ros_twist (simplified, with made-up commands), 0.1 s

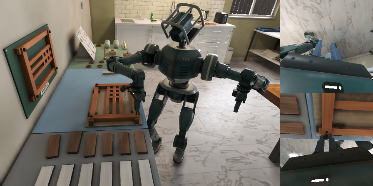R 486 -104 90, 1 0 -100, -67 -74 -1, 15. L 260 418 131, 0 0 -100, 100 -5 0, 28. Base. Camera 1287 271 712, -79 -35 -50, -43 90 5

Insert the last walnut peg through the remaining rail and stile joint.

right_twist: {linear: {x: 0.005, y: -0.008, z: -0.031}, angular: {x: 0.00, y: 0.00, z: 0.00}}
right_gripper: {position: 0.000}
left_twist: {linear: {x: 0.000, y: 0.000, z: 0.000}, angular: {x: 0.00, y: 0.00, z: 0.00}}
left_gripper: {position: 0.028}
cmd_vel: {linear: {x: 0.000, y: 0.000}, angular: {z: 0.00}}
